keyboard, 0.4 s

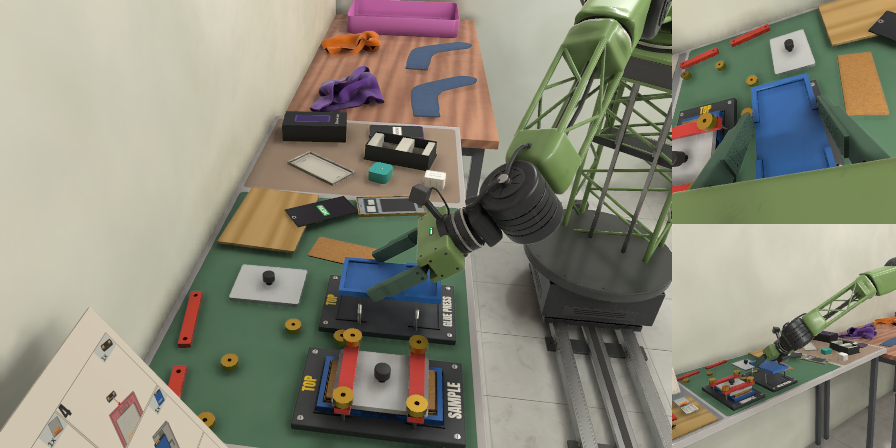R 68 576 697, -78 62 11, 14 0 99, 82. Base. Camera 1470, 0 57 82, 100 0 0

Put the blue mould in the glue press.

> f12 e1 x6
